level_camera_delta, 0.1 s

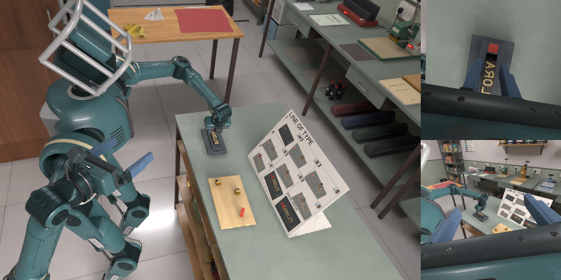R -138 559 509, 57 7 82, 81 -22 -55, 110. L 110 1018 1086, -8 90 43, 98 0 19, 31. Base. Camera 1083, 7 71 71, 100 -9 0

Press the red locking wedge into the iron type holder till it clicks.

R500500500 L510486464500520500500 B500500500
